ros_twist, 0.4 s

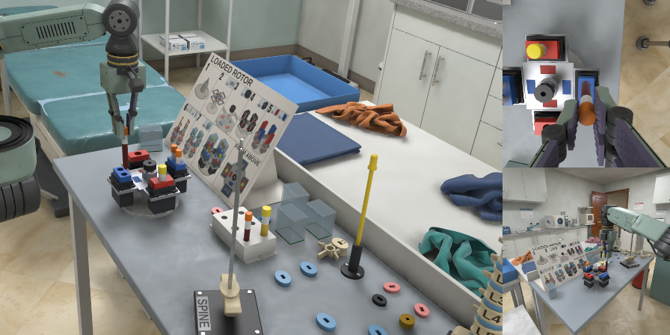R 514 225 226, 0 0 -100, -100 -7 0, 14. Base. Camera 164 -917 788, 45 75 -48, 88 -47 8

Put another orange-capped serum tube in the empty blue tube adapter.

twist: {linear: {x: -0.004, y: 0.016, z: -0.012}, angular: {x: 0.00, y: 0.00, z: 0.00}}
gripper: {position: 0.011}
cmd_vel: {linear: {x: 0.000, y: 0.000}, angular: {z: 0.000}}
